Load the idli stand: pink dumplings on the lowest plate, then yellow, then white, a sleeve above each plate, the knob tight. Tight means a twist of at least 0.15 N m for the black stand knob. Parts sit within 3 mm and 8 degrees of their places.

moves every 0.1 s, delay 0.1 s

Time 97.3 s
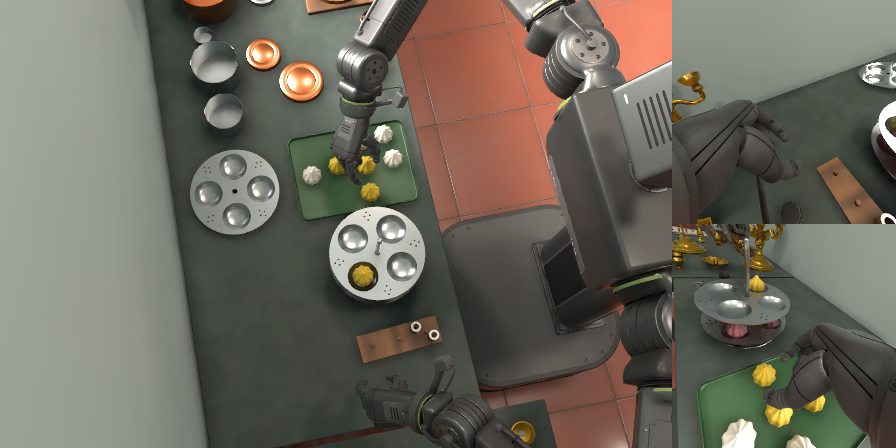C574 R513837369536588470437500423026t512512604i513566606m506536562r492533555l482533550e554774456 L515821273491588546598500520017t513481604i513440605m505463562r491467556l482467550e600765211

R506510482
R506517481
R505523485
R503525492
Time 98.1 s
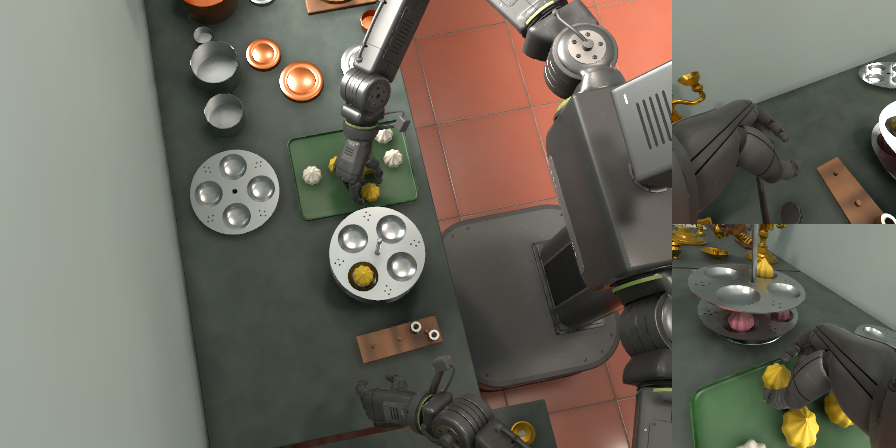C574 R514847363536588470437500422026t512512604i513566606m506536562r492533555l482533550e548777451 L515821273491588546598500520017t513481604i513440605m505463562r491467556l482467550e600765211

Rt500505500i500495499
hold
Rt500505500i500494500
Rt500504500i500496500
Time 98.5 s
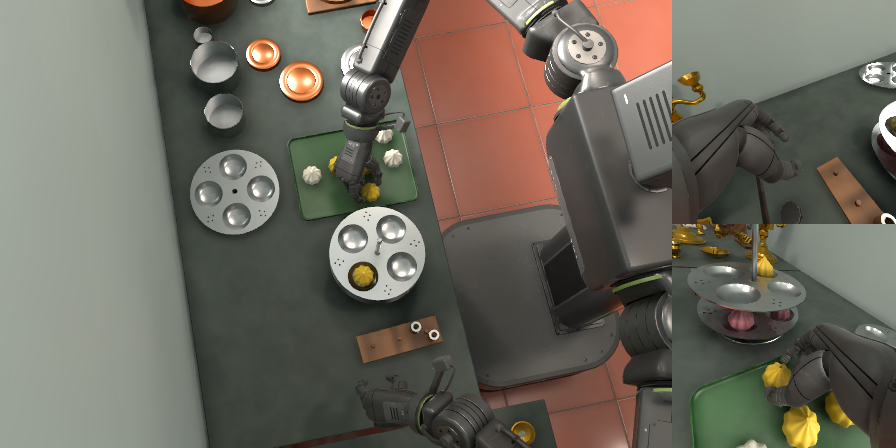C574 R514847363536588470437500422019t513517605i513561605m506536562r492533555l482533550e548777451 L515821272491588546598500520017t513481604i513440605m505463562r491467556l482467550e600765211

Rt500504500i500496500
Rt500502500i500497500
Rt500504499i500496499m500500498r500501498l500500499
Rt500505499i500494499r500500498l500500498
R501494500m500500497r500500497
R502484500i501495499l501501498
R504469497t500505499m500500498
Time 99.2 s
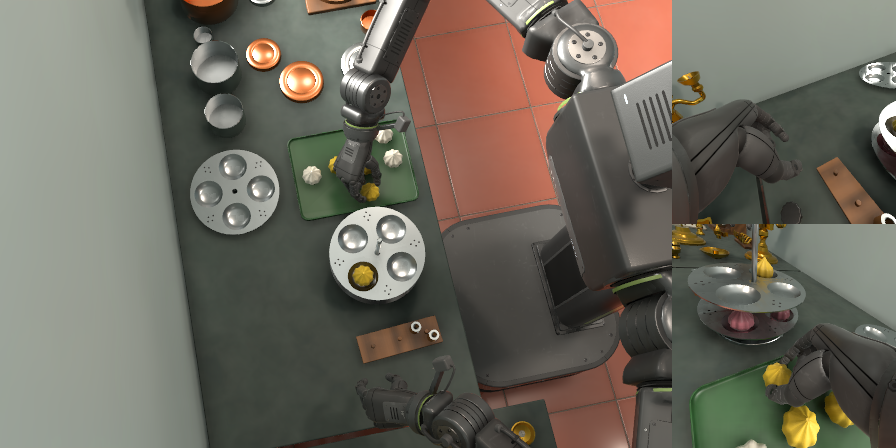C574 R514846363536588470437500422017t512518604i512559605m506536559r492534552l482533548e548777452 L515821273491588546598500520017t513481604i513440605m505463562r491467556l482467550e600765211

R508453492r500501499l500501499
R512445483e501481502
R516443472e494478495
R518452459
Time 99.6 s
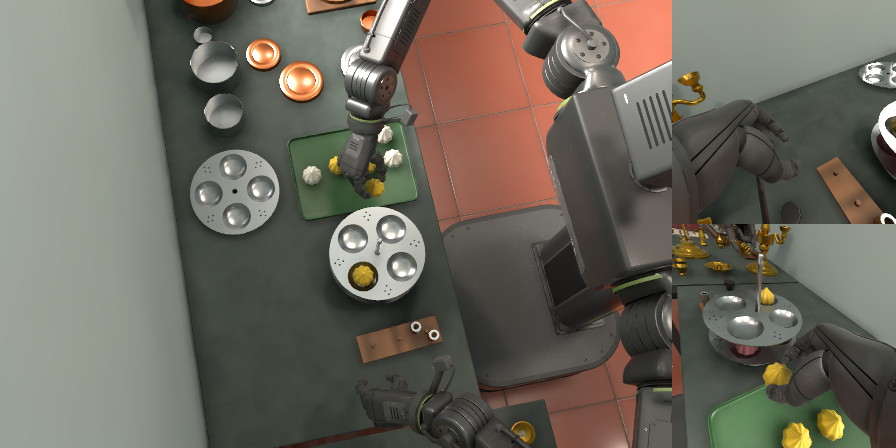C574 R517830358536588470437500423016t512519604i513559605m506536558r492535551l482534547e550771453 L515821273491588546598500520017t513481604i513440605m505463562r491467556l482467550e600765211

R518465449
R516484450
R512502461
R508511476
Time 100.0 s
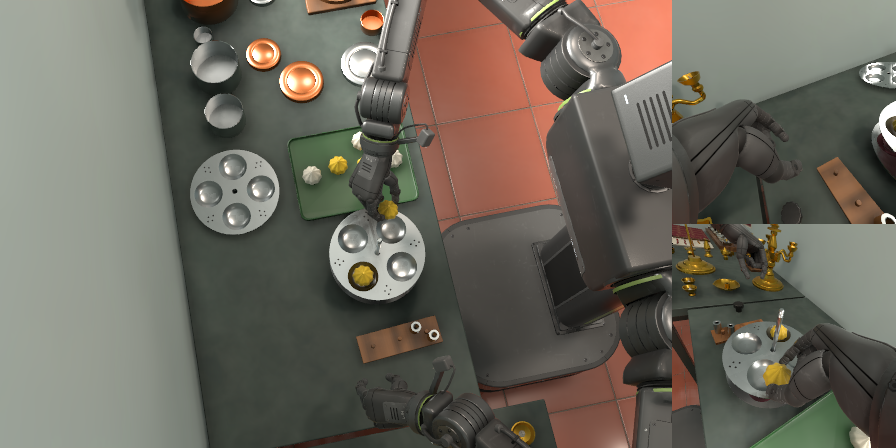C574 R522823343536589471437500422016t512519604i513559605m506536558r492535551l482534547e540767445 L515821272491588546598500520017t513481604i513440605m505463562r491467556l482467550e600765211

R505510488
R503506496
hold
hold
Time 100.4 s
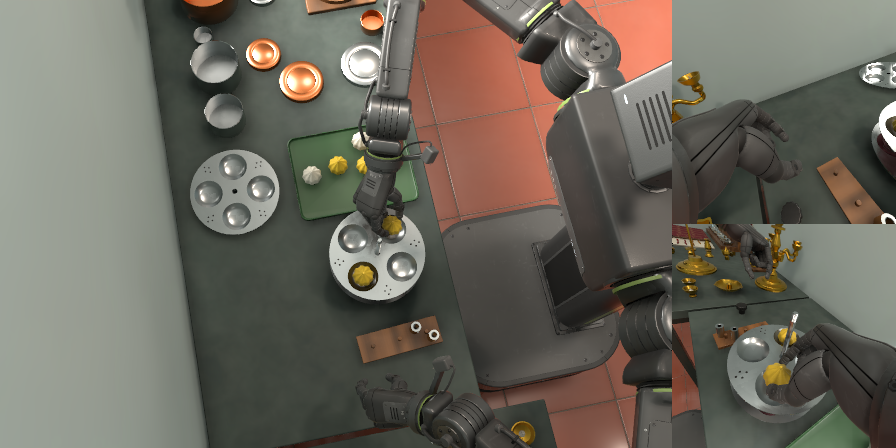C574 R523825340536588470437500422016t512519604i513559605m506536558r492535551l482534547e537768442 L515821272491588546598500520017t513481604i513440605m505463562r491467556l482467550e600765211

hold
R500504500
R501509500
R501513500
R501513501t501503500i500497500m500500499
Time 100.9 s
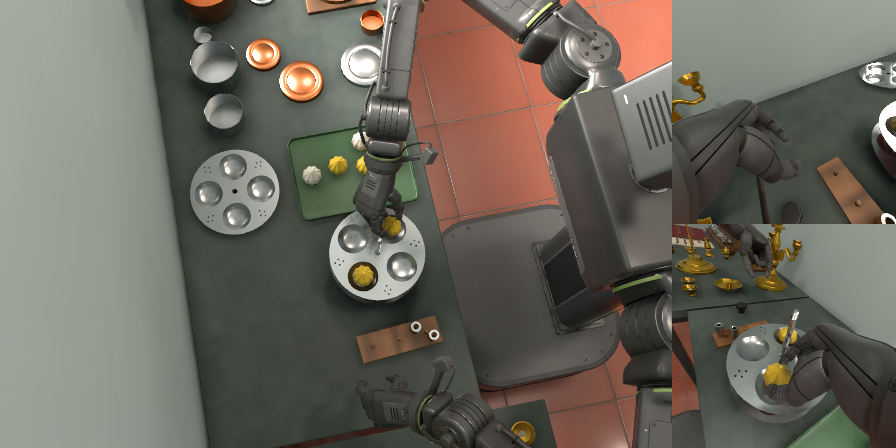C574 R523827340536588470437500422016t512519604i513558605m506536558r492535551l482534547e537769442 L515821272491588546598500520017t513481604i513440605m505463562r491467556l482467550e600765211

R501509501t500501500i500499500m500500499
R501505501t500499500i500501500m500500501
Rt500499500i500501500m500500501
Rt500498500i500502500
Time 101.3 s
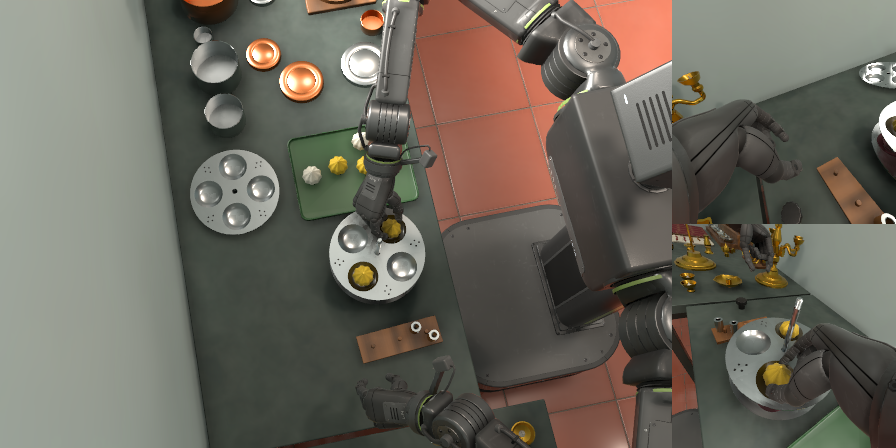C574 R523830340536588470437500422017t512518604i513560605m506536558r492535551l482534547e537770442 L515821272491588546598500520017t513481604i513440605m505463562r491467556l482467550e600765211

Rt500498500i500502500
hold
Ri500501500m500500501r500500501l500500501
R500498501t500498500i500502500m500500502r500500502
R498490504500499501500t500496500i500505500m500500503l500500501
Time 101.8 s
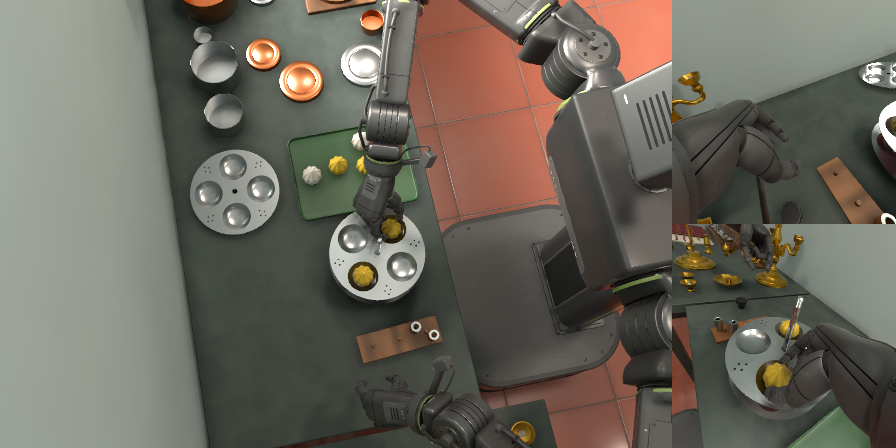C574 R523830340536588470437500422020t512516604i513562605m506536559r492535552l482534547e537770442 L515821272491588546598500520017t513481604i513440605m505463562r491467556l482467550e600765211

R494483510502499503500i500504500r500500502l500500501e506487506
R489483520505497508500l500500501
R483488529509496513500m499500501l500500501
R480495535512495517500r500499501l501499502
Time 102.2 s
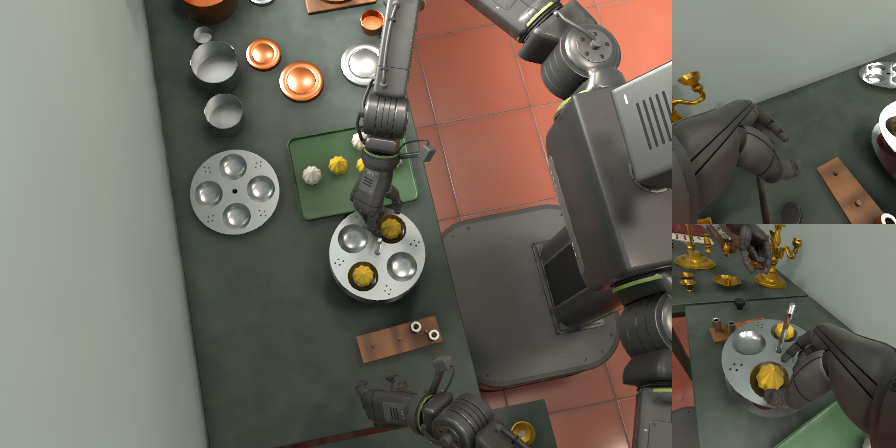C574 R520826344532591473438499421026t512513604i513566605m506536561r492534554l482534548e540766445 L515821272491588546598500520017t513481604i513440605m505463562r491467556l482467550e600765211

R478500537513495519500
R478504537514494520500
R478505537514494520500
R478507538514494520500
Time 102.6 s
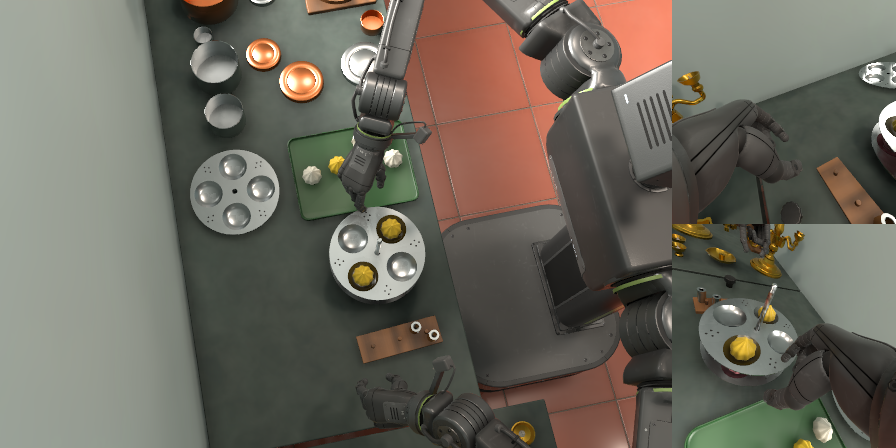C574 R512826356514598488443498418026t512512604i513566605m505536562r492534555l482533550e545766449 L515821272491588546598500520017t513481604i513440605m505463562r491467556l482467550e600765211

R479508538514494520500
R479511538514494520500
R480514537513495519500
R483520530510496514500
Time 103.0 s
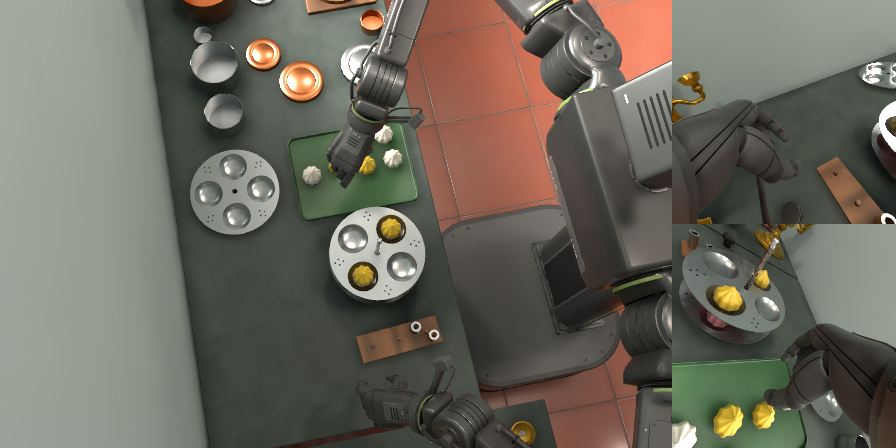C574 R504830369492600504450499414026t512512604i513566605m505536562r492534555l483533550e551767453 L515821272491588546598500520017t513481604i513440605m505463562r491467556l482467550e600765211

R488524522506498509500
R493519513503499504500
hold
R500504502
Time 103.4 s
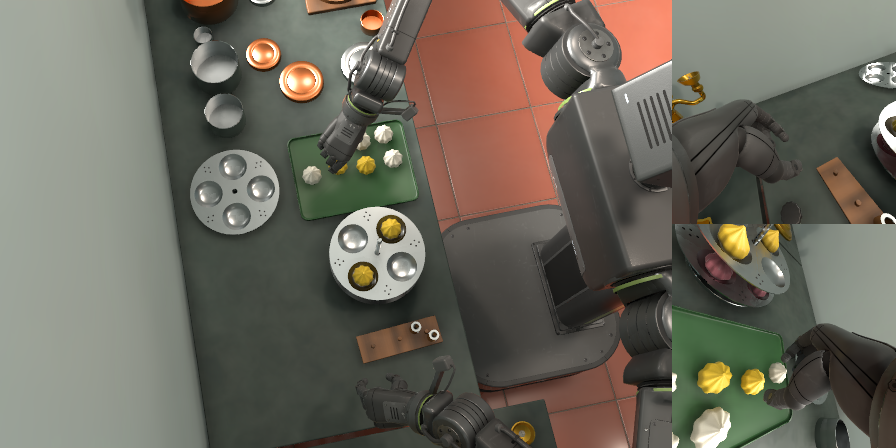C574 R500836376482598510452500412026t512512604i513566605m505536562r492534555l483533550e552770454 L515821273491588546598500520017t513481604i513440605m505463562r491467556l482467550e600765211

hold
hold
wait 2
Re498497498
R501499499
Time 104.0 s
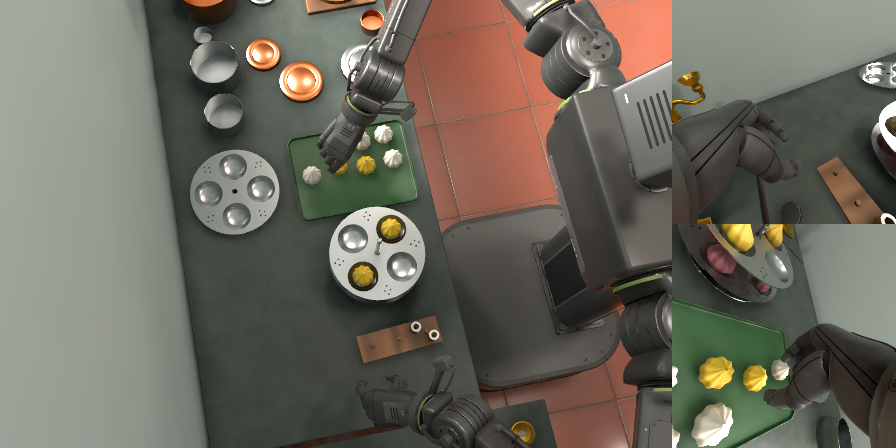C574 R500837376482598510452500412026t512512604i513566605m505536562r492534555l483533550e552770454 L515821273491588546598500520017t513481604i513440605m505463562r491467556l482467550e600765211

hold
hold
hold
R500505500
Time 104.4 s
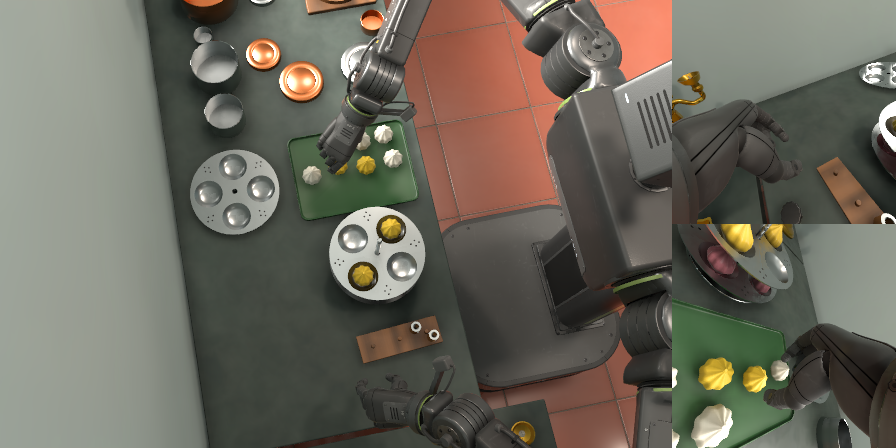C574 R500837376482598510452500412026t512512604i513566605m505536562r492534555l483533550e552769454 L515821272491588546598500520017t513481604i513440605m505463562r491467556l482467550e600764211

R500512500
R500519500
R501523500
R501523501
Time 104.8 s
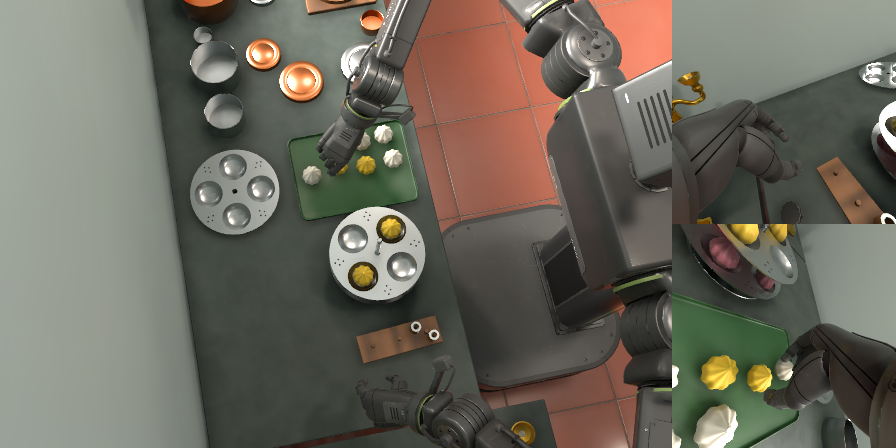C574 R499842376482598510452501412026t512512604i513566605m505536562r492534555l483533550e550770453 L515821272491588546598500520017t513481604i513440605m505463562r491467556l482467550e600764211

R502520501
R502513500
R501507500
hold
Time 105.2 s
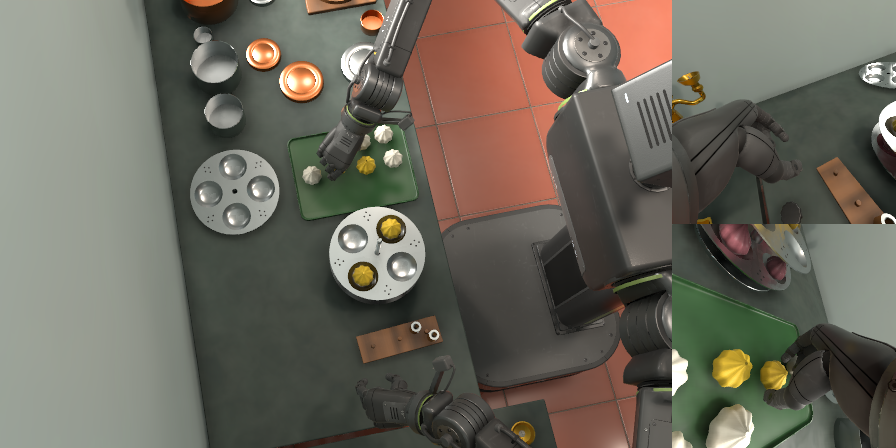C574 R500847376482598510452500412026t512512604i513566605m505536562r492534555l483533550e549772452 L515821273491588546598500520017t513481604i513440605m505463562r491467556l482467550e600764211

Rt501503500i500497500
Rt501505500i500495500
Ri500495500
Rt500504500i500495500
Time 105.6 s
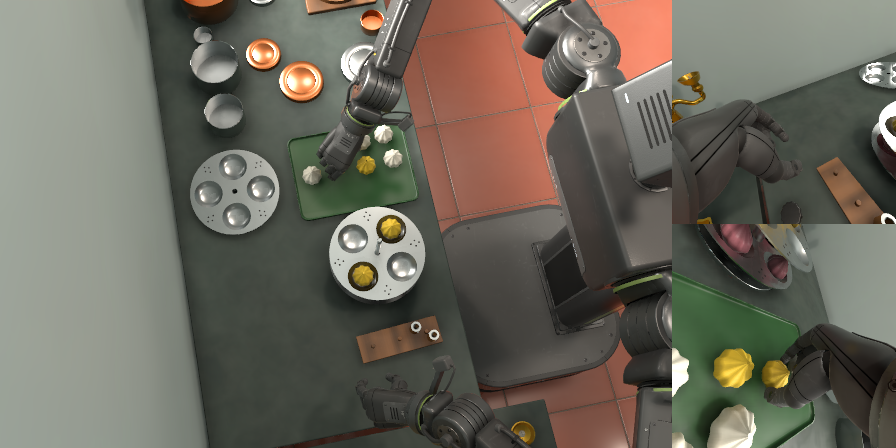C574 R500847376482598510452500412020t513516604i513562605m505536562r492534555l483533550e549773452 L515821272491588546598500520017t513481604i513440605m505463562r491467556l482467550e600764211

Rt500504500i500495500
Rt500504500i500495500
Ri500496499l500500499
Rt500503499m500500498r500500498l500500498
R501498500t500506499i500494499
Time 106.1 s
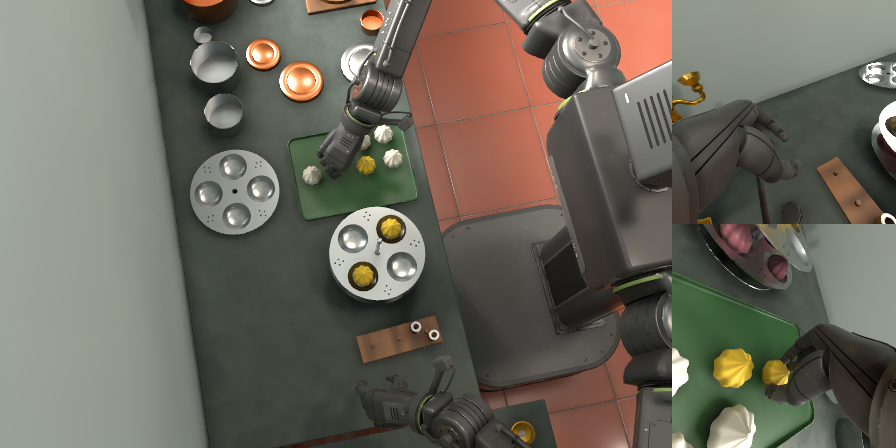C574 R500847376482598510452500412017t513518605i513560605m505536562r492533555l482533549e549772452 L515821272491588546598500520017t513481604i513440605m505463562r491467556l482467550e600764211

R502489499m501500497r500500498l500500498
R504477496r500500498
R509462488
R515451479i501495499m500501498r499501499l500501499e499483499
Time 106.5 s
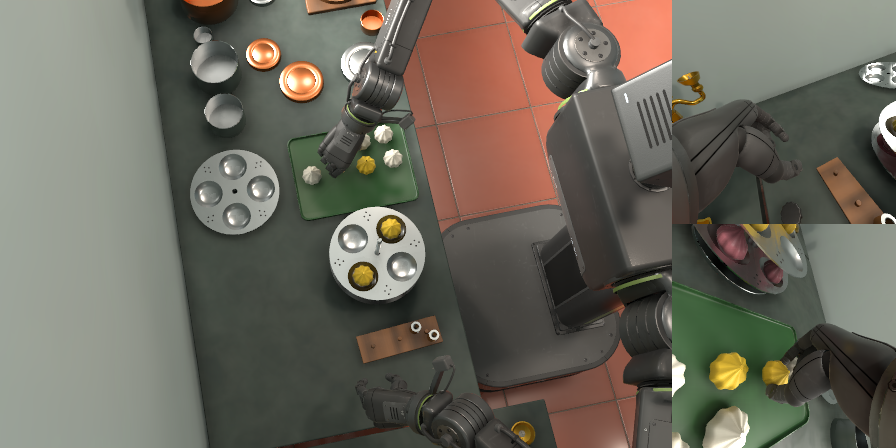C574 R500842375482598510452500412016t513519604i512559605m506536559r492533552l482533547e550771453 L515821273491588546598500520017t513481604i513440605m505463562r491467556l482467550e600764211

R521446471e493481494
R525447465500500500500e487479489
R528450460e480479483
R530454456e474476476
